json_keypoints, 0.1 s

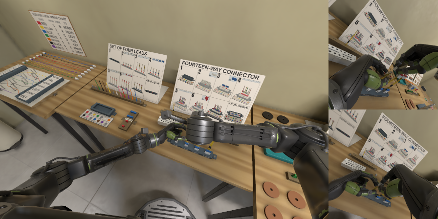R 410 -72 956, 9 5 -99, 94 -33 6, 0, tips 15 38 124, 16 56 125, 7 44 64, -10 41 58, -22 41 52. L 416 -66 903, -18 -98 -5, -98 18 0, 14, tips 15 -32 124, 24 -61 125, 6 -62 125, -10 -41 66, -21 -39 60. Base. Head 6 49. Camera 101 8 1427, 65 7 -75, 10 -99 0
{"right": {"points": [400.0, -78.2, 1075.8, 400.8, -68.5, 955.8, 419.7, -75.1, 957.1], "thumb": [15.2, 37.7, 124.2], "index": [16.0, 56.3, 125.4], "middle": [6.6, 44.2, 64.1], "ring": [-9.6, 41.4, 57.6], "little": [-21.7, 41.3, 52.4]}, "left": {"points": [437.1, 52.3, 909.3, 398.9, -62.5, 903.1, 432.4, -68.7, 903.2], "thumb": [15.3, -32.5, 124.3], "index": [23.6, -61.4, 125.4], "middle": [6.2, -61.6, 125.4], "ring": [-9.7, -40.7, 66.1], "little": [-21.2, -39.1, 59.8]}, "base": [0.0, 0.0, 0.000], "head": [0.104, 0.850]}

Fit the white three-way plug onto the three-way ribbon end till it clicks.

{"right": {"points": [403.8, -79.4, 1072.1, 403.7, -69.0, 952.1, 422.5, -75.7, 953.2], "thumb": [15.2, 44.6, 122.2], "index": [17.0, 49.9, 123.3], "middle": [6.5, 44.1, 64.6], "ring": [-10.6, 42.3, 56.7], "little": [-21.5, 41.4, 52.5]}, "left": {"points": [437.3, 52.6, 909.4, 404.0, -63.1, 903.1, 427.6, -67.4, 903.2], "thumb": [15.3, -37.3, 124.3], "index": [23.6, -56.6, 125.3], "middle": [6.2, -56.8, 125.4], "ring": [-9.7, -40.7, 66.2], "little": [-21.4, -39.4, 59.6]}, "base": [0.0, 0.2, 0.000]}
